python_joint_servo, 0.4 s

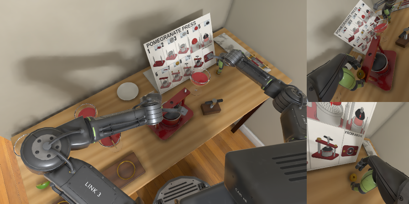R joints 65 41 -66 61 40 -62 56, 658 -390 52, 1 1 -100, 85 -52 0, 46, tips 15 16 124, 23 77 125, 6 78 126, -10 40 66, -21 39 59. L joints 120 34 -121 124 64 -53 82, 445 69 196, 0 -1 -100, -94 33 0, 39, tips 15 -19 125, 24 -74 126, 7 -74 126, -10 -40 66, -21 -39 60. Torso joints 456. Base. Camera 96 190 915, 48 -15 -87, -33 -94 -2
right.servo_j([1.127, 0.713, -1.150, 1.056, 0.701, -1.089, 0.983])
right.gripper.move(0.046)
right.move_thumb(0.015, 0.016, 0.124)
right.move_index(0.023, 0.077, 0.125)
right.move_middle(0.006, 0.078, 0.126)
right.move_ring(-0.010, 0.040, 0.066)
right.move_little(-0.021, 0.039, 0.059)
left.servo_j([2.101, 0.596, -2.109, 2.160, 1.121, -0.931, 1.426])
left.gripper.move(0.039)
left.move_thumb(0.015, -0.019, 0.125)
left.move_index(0.024, -0.074, 0.126)
left.move_middle(0.007, -0.074, 0.126)
left.move_ring(-0.010, -0.040, 0.066)
left.move_little(-0.021, -0.039, 0.060)
torso.move(0.456)
base.move(0.000, 0.000, 0.000)

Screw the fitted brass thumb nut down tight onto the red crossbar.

right.move_middle(0.007, 0.078, 0.126)
right.move_little(-0.021, 0.039, 0.058)
left.servo_j([2.073, 0.298, -2.040, 2.028, 1.340, -1.465, 2.244])
left.move_ring(-0.010, -0.041, 0.066)
left.move_little(-0.021, -0.039, 0.059)
